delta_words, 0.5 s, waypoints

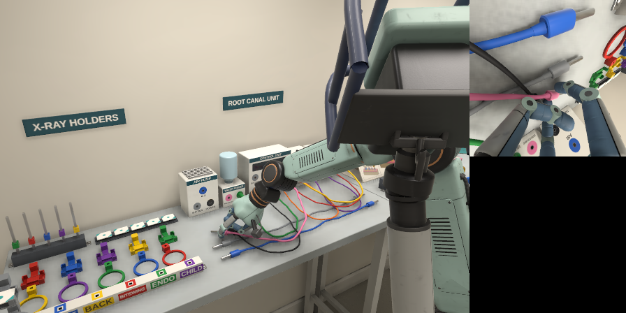R -33 543 784, -58 80 15, -77 -60 21, 31, tips 0 28 102, 18 10 146, -18 10 146. Base. Camera 553, -1 36 93, 100 2 0

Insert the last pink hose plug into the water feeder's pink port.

R right 0 close 25t500500499i475487488m525487488
